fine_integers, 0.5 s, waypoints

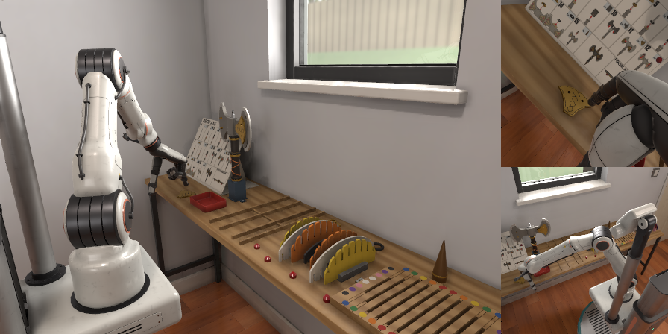R 412 545 72, -7 -2 -100, 96 26 -7, 99, tips 22 -16 175, 21 148 176, 9 62 106, -14 57 93, -30 55 84. Base. Camera -50 -785 555, 51 81 -29, 84 -55 -4
41200,54517,7151,-18882,-24555,815,9933,2183,-1563,17525,2132,14847,17604,892,6154,10571,-1376,5652,9308,-3018,5501,8413,0,0,0

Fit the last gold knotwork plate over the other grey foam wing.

42943,55473,7012,-18557,-24401,109,6875,2117,490,17651,2136,12545,17808,856,6230,10595,-1378,5677,9372,-2934,5498,8389,-11,1,3
